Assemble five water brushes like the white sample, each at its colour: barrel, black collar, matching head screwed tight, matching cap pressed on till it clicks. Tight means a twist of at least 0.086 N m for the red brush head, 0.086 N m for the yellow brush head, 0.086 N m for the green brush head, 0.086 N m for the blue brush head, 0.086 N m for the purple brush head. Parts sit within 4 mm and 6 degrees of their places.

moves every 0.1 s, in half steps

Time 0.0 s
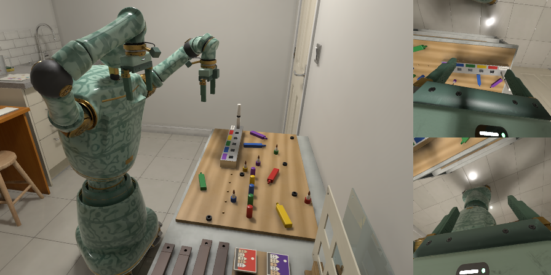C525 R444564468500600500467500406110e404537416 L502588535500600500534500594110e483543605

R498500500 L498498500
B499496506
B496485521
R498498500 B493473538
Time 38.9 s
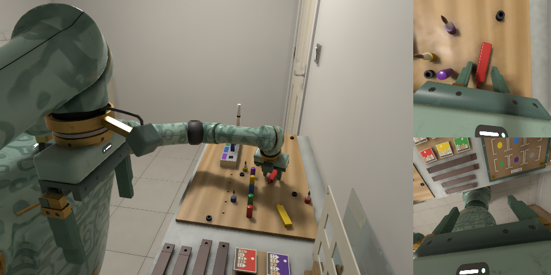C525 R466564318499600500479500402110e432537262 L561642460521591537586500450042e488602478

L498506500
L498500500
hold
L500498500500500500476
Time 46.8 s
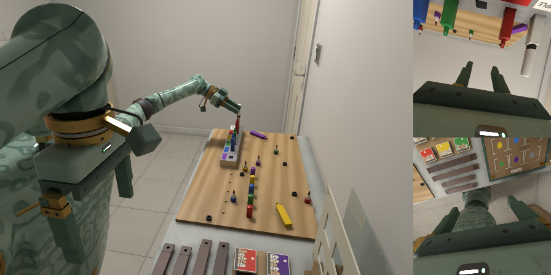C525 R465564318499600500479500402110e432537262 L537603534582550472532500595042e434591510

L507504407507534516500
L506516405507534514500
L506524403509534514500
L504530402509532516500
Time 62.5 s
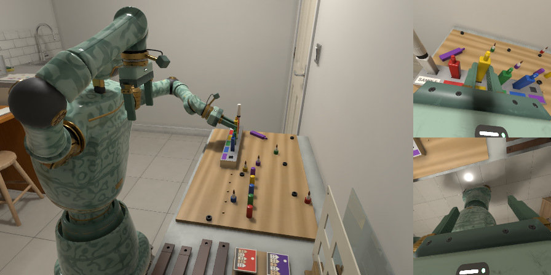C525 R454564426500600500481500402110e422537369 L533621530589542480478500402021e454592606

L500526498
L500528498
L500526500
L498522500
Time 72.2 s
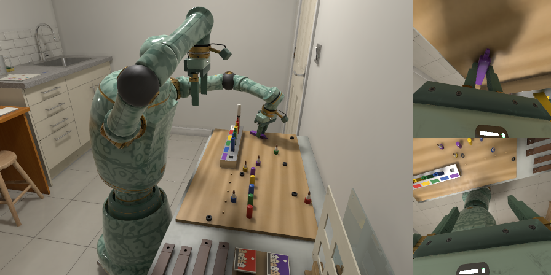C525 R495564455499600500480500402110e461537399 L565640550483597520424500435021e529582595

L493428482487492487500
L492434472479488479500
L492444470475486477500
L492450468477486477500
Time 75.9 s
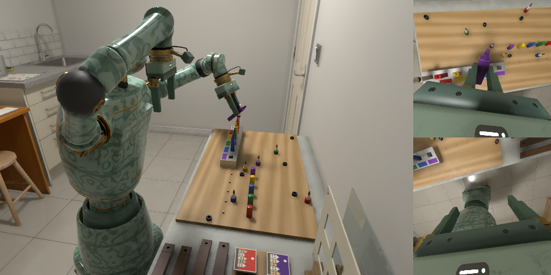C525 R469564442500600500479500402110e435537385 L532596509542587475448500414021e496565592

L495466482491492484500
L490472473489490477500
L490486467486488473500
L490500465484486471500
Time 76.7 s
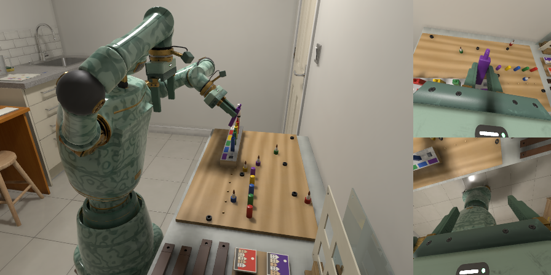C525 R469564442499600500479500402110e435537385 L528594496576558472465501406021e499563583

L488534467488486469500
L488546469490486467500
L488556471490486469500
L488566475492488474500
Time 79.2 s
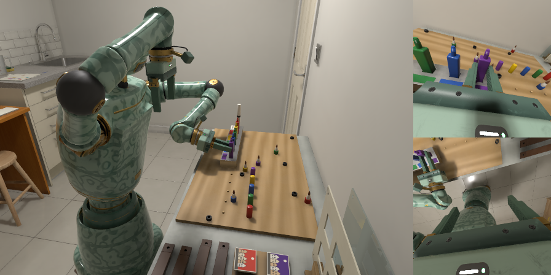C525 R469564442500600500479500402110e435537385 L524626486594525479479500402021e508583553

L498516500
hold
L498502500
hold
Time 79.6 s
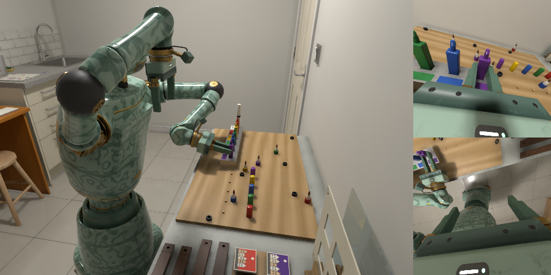C525 R469564442500600500479500402110e435537385 L524628486595525479479500402021e508584553

hold
L498502500500500502517
hold
hold
hold
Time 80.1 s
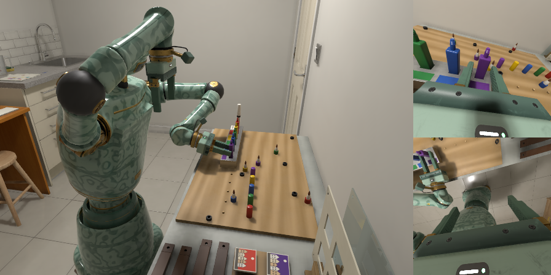C525 R469564442499600500479500402110e435537385 L524628486594526479479500402038e509584553

L500482502e498482500
L500452502
L500424498500498502500
L500410496502496508500
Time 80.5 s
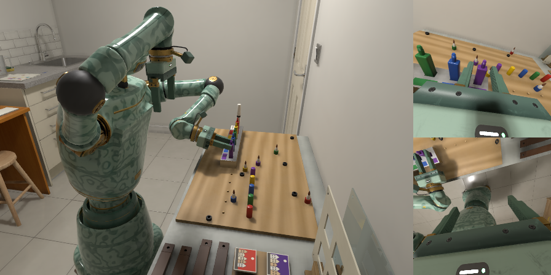C525 R469564442499600500479500402110e435537385 L524619486594526480479499402038e508578554

L504418494503492516500
L507444490504490526500
L509470485504488532500
L511484483504486534500
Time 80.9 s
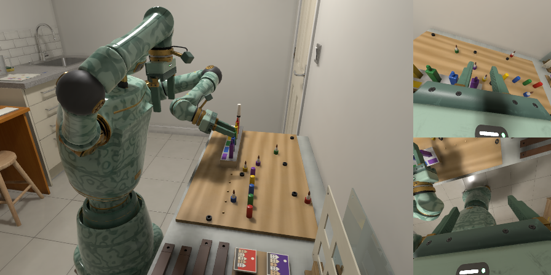C525 R469564442499600500479500402110e435537385 L526607484589543488486500401038e506567555

L509492483504486534500
L507498484502488534500
L505502484500488534500
L507506484500486532500
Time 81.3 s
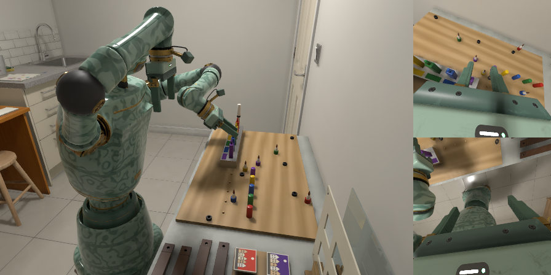C525 R469564442499600500479500402110e435537385 L528606480576565497497500400038e505564551

L507510482500488532500
L505512482498488534500
L503514484498488534500
L505514484498486532500
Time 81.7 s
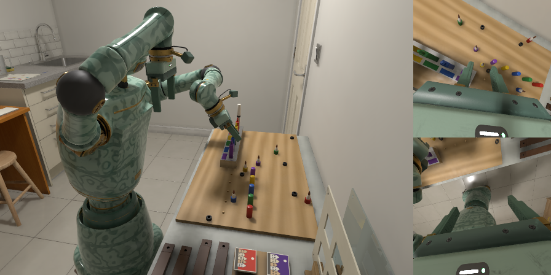C525 R469564442500600500479500402110e435537385 L529609476557582504507500400038e505565546

L505518482496486532500
L505522482494486532500
L505526482494488532500
L505528482494488532500
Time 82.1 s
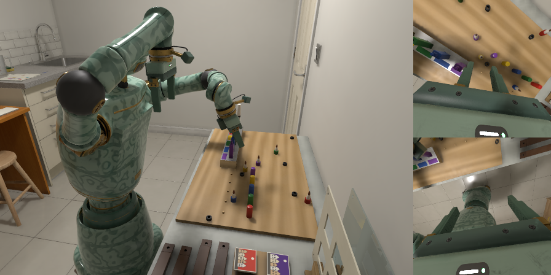C525 R469564442500600500479500402110e435537385 L531614472534594506517500402038e505569541

L505534480492488533500
L505540480492486531500
L503550480492488529500
L503560482492490527500
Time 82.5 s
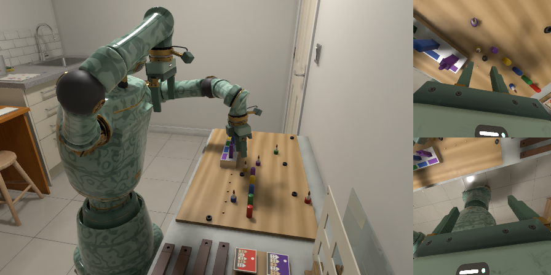C525 R469564442500600500479500402110e435537385 L532623467510599503527500404038e505576535

L503558488493492520500
L502548494
L500530498498498502500
hold
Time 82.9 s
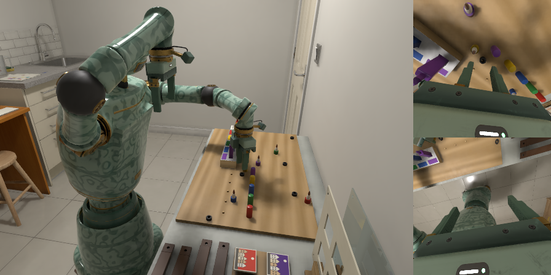C525 R469564442500600500479500402110e435537385 L532634466500600500531500405038e505584533

hold
hold
hold
hold
L502510500
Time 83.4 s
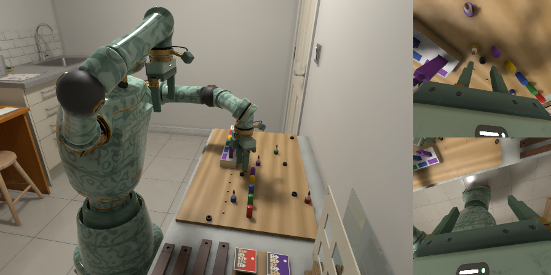C525 R469564442499600500479500402110e435537385 L532634466500600500531500405038e505584533

L504520500
L502522500
L500520500
L498522500
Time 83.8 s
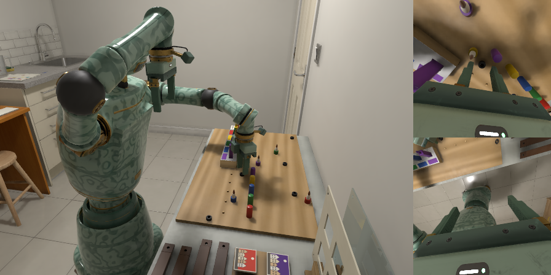C525 R469564442499600500479500402110e435537385 L533639465500600500531500405038e505587533

L498522500
L500520502
L500514502
hold
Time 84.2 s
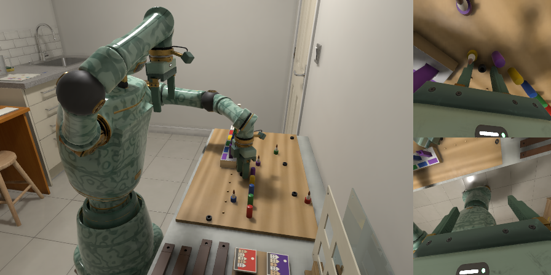C525 R469564442499600500479500402110e435537385 L533643466500600500531500405038e505590533

hold
L500500500500500500476
hold
L498498500
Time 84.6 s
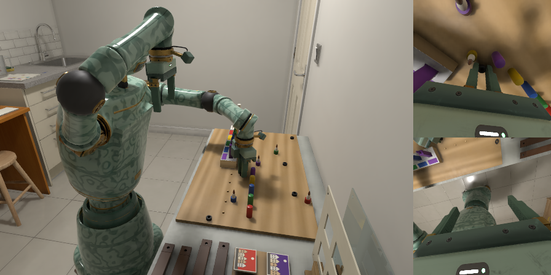C525 R469564442499600500479500402110e435537385 L533643466500600500531500405017e505590533

hold
hold
L500500500500500500497
hold
L498498500
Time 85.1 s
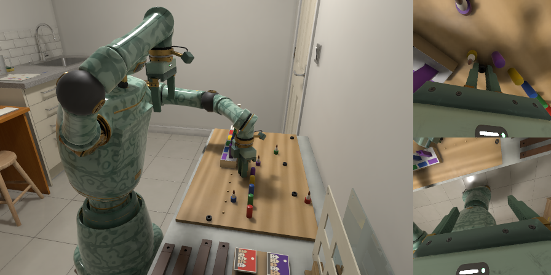C525 R469564442499600500479500402110e435537385 L533643466500600500531500405017e505590533

hold
L498494500
L498472500
L498446500
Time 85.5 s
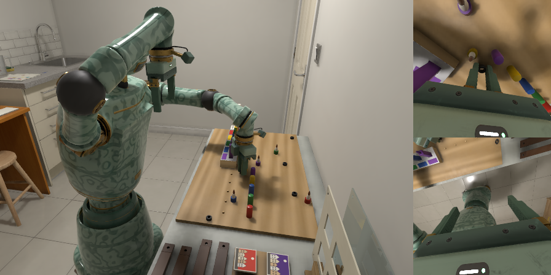C525 R469564442499600500479500402110e435537385 L533639466500600500531500405017e505588533

L500422502
L498410504
L489412517
L482418535
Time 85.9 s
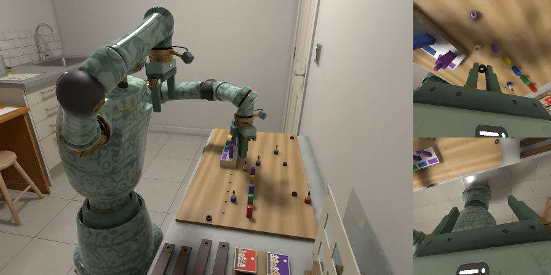C525 R469564442499600500479500402110e435537385 L532621468500600500531500405017e505578534

L475430554
L472444566
L470464568
L472482562
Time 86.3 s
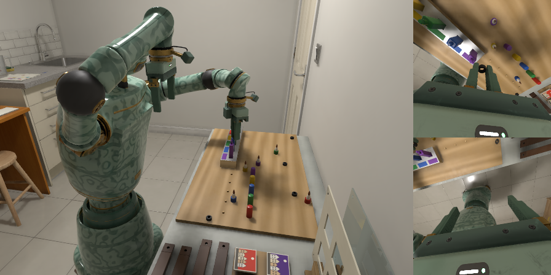C525 R469564442499600500479500402110e435537385 L526610482501600500531500405017e506569548

L479504543
L487516525
L495514510
L498504504
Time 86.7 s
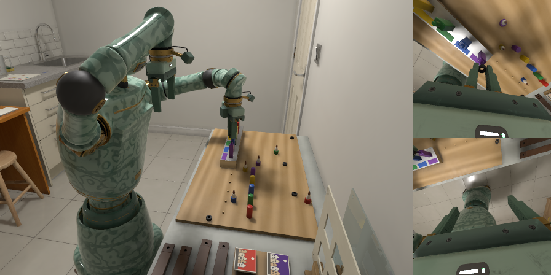C525 R469564442499600500479500402110e435537385 L524612486500600500531500405017e507570556

hold
hold
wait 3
L500502500
L502508500
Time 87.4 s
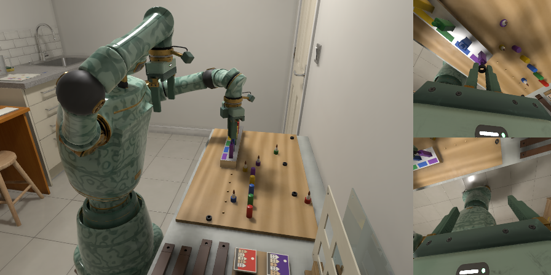C525 R469564442500600500479500402110e435537385 L524613486500600500531500405017e507570556

L500514500
L500518500498500498500
L500522500
L498522500500500500500
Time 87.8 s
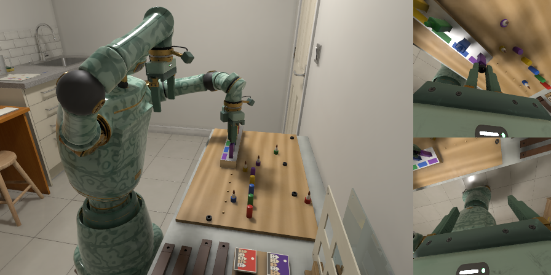C525 R469564442500600500479500402110e435537385 L524617486501600499531499405017e507573556

L498520500
L500516500
L500508502
L498502502
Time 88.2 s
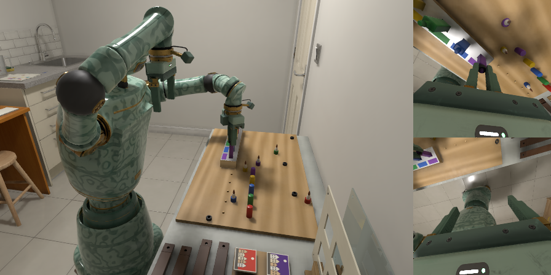C525 R469564442500600500479500402110e435537385 L524620486500600500531500405017e508575556

hold
hold
L498502500500500500521
hold
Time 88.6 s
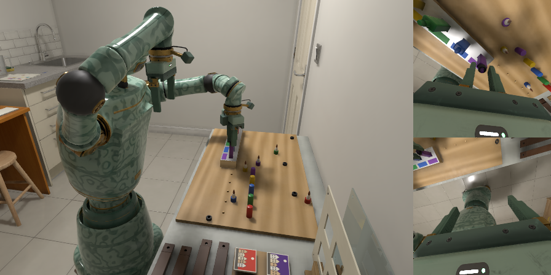C525 R469564442499600500479500402110e435537385 L524620486500600500531499405038e508575556

hold
hold
L500492502
L504466506
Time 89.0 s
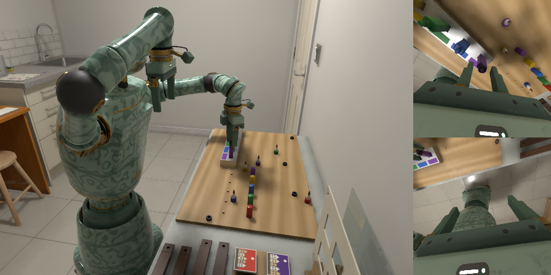C525 R469564442499600500479500402110e435537385 L524619487500600500531500405038e508575557

L513440515500498500500
L532436536500494500500
L554450559500492500500
L566482572500490500500
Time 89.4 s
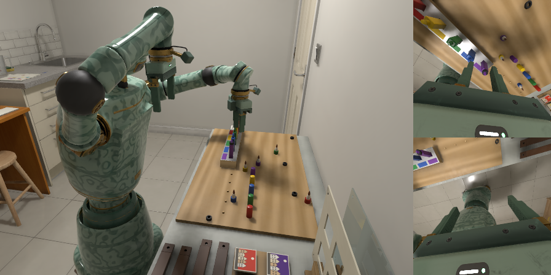C525 R469564442500600500479500402110e435537385 L531608494500600500534500406038e506568560

L568514574500488500500
L560538565500490500500
L547550551500492500500
L528550532
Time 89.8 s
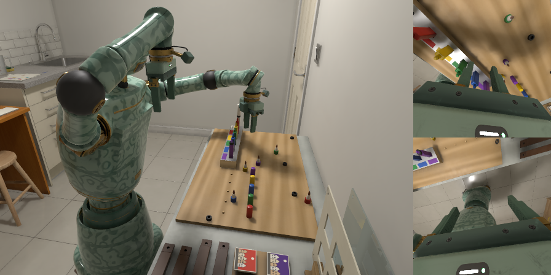C525 R469564442500600500479500402110e435537385 L545616509499600499542500409038e507575568

L513538513502498498500
L502520504
hold
hold
hold
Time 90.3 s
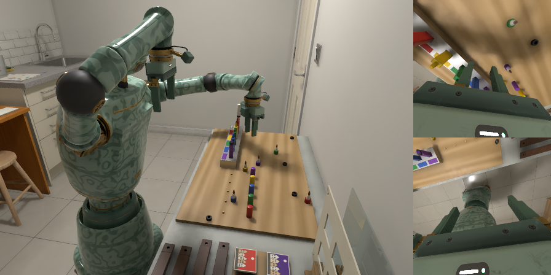C525 R469564442500600500479500402110e435537385 L546620509500600500542500409038e507578569

L500500500
B502501500
B505503500
B508504500
B511505501
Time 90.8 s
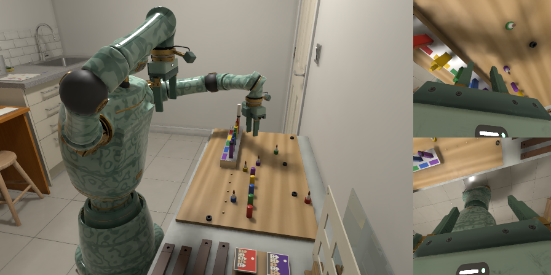C525 R471564442500600500479500402110e437537386 L548621510500600500542500409038e509578570

B513507501
B515508501
B516508501
B517509501
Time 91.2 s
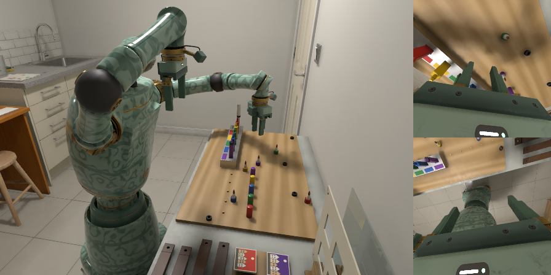C525 R478564444500600500479500402110e444537388 L555621512500600500542500409038e516578572

B519510500
B520510501
B520511501
B520511501
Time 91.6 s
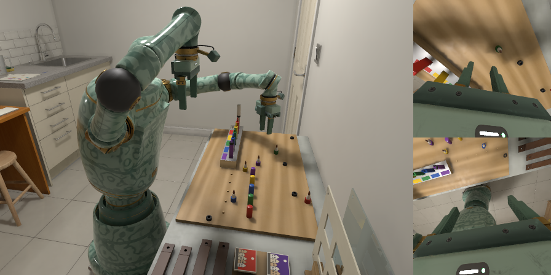C525 R486564447499600500479500402110e454537390 L563621515500600500543500410038e525578575

B520510501
B519510501
B519510501
B517509501
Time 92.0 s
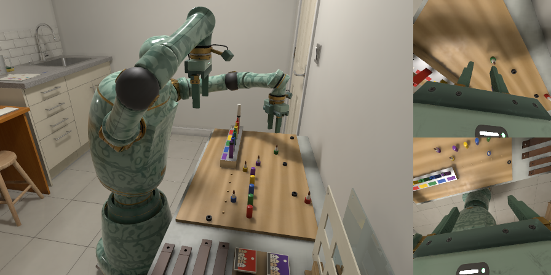C525 R497564450499600500480500402110e463537393 L574621518500600500543500410038e534578578

B515508501
B513507500
B511505500
L498498500 B509504500
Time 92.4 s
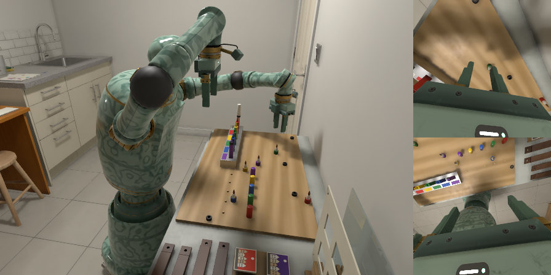C525 R503564452499600500480500402110e470537395 L580621520500600500543500410038e540578579

B506503501
B504502500
hold
hold
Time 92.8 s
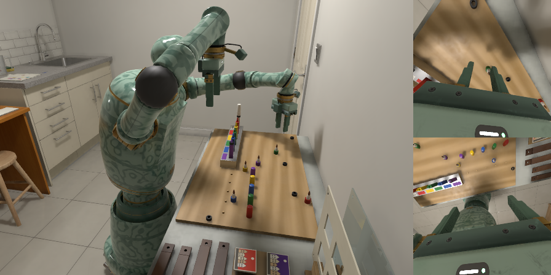C525 R505564452499600500480500402110e472537395 L582620521500600500543500410038e542578580

hold
hold
hold
hold
L511482513500498500500
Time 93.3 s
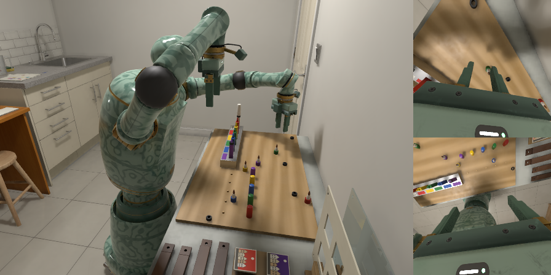C525 R505564452499600500480500402110e472537395 L582621521500600500543500410038e542578580

L526470531500496500500
L545484549500492500500
L558512563500490500500
L562534568500490500500
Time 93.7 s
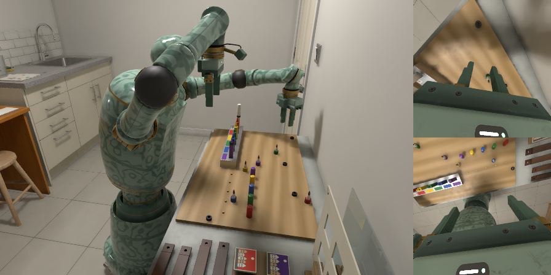C525 R505564452500600500480500402110e472537395 L591618530500600500548500412038e542578581

L558544565500490500500
L549548555500490498500
L541548544500492498500
L528542528
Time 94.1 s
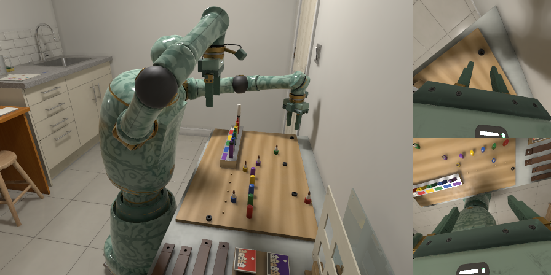C525 R505564452500600500480500402110e472537395 L602629543500600500554500416038e542584581

L513532515
L504518506
hold
L500498498500498500500
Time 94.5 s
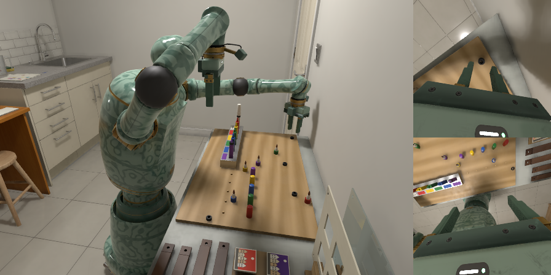C525 R505564452500600500480500402110e472537395 L604633545500600500554500416038e542587581

hold
hold
hold
L496510502
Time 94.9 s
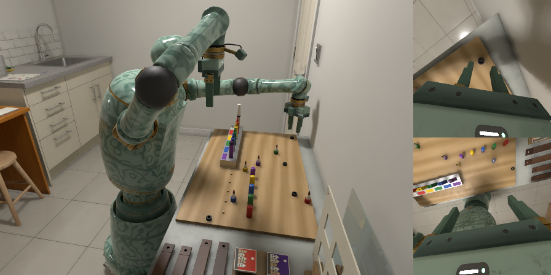C525 R505564452499600500480500402110e472537395 L604633544500600500555500416038e542587581

L496520502500500498500
L496522502
L498520500
L500524500
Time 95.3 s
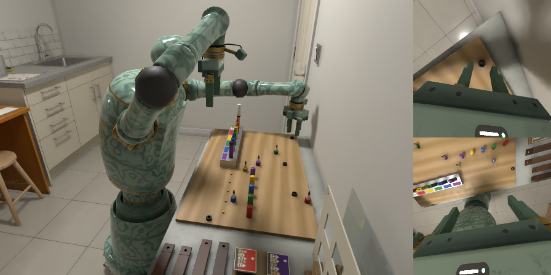C525 R505564452499600500480500402110e472537395 L604638545500600500555500416038e542590582

L500526500
L498522500
L498514502
L498506500
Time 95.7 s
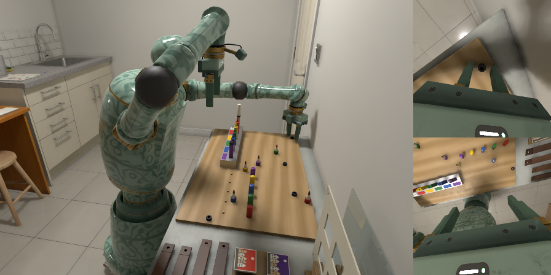C525 R505564452499600500480500402110e472537395 L604643545500600500554500416038e542592582

hold
hold
L500498500500500500476
hold
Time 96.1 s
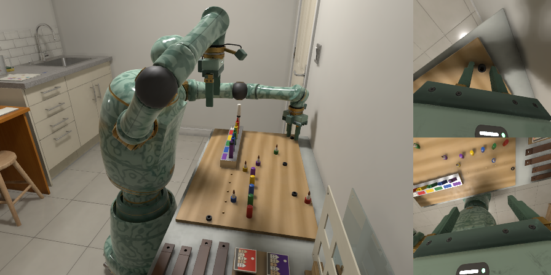C525 R505564452499600500480500402110e472537395 L604643545500600500555500416021e542592582

hold
hold
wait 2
L488468499
L474438496502496500500
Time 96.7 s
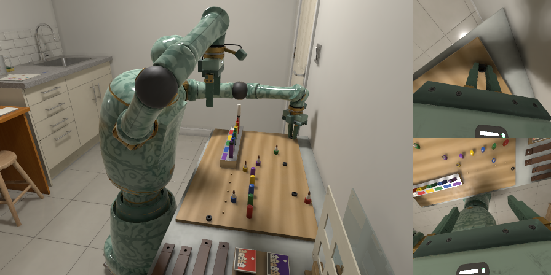C525 R505564452499600500480500402110e472537395 L603641544501600500555500416017e542591583

L447428491502492500500
L423434484500488502500
L405442482500484502500
L399450480500484502500e477454551
